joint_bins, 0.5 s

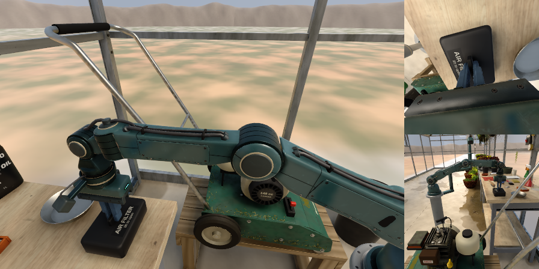R joints -42 62 37 -1 81 88, 480 440 967, 0 0 -100, 70 71 0, 9. Camera 93 447 1390, 70 -50 -51, -59 -81 0

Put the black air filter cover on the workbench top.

128 129 129 128 125 128 83
